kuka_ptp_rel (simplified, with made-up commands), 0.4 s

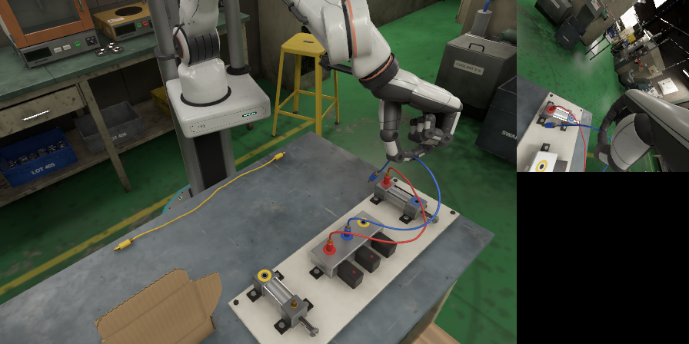R joints -12 31 79 27 58 -119, 734 259 1031, 34 -1 -94, 5 100 0, 0, tips 25 57 155, 27 75 157, 9 64 89, -14 61 80, -31 59 72. Torso joints 510. Base. Camera 1126 -182 1476, -72 23 -65, 36 93 -6

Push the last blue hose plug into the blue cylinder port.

PTP_REL {A1 -0.07, A2 -0.22, A3 0.12, A4 -0.09, A5 0.04, A6 0.14}
SET_thumb({thumb_x -0.6, thumb_y -4.5, thumb_z 2.0})
SET_index({index_x -1.5, index_y 4.0, index_z 2.0})
SET_middle({middle_x 0.0, middle_y -1.0, middle_z 1.2})
SET_ring({ring_x 0.0, ring_y -1.4, ring_z 1.1})
SET_little({little_x 0.5, little_y 0.0, little_z 1.1})
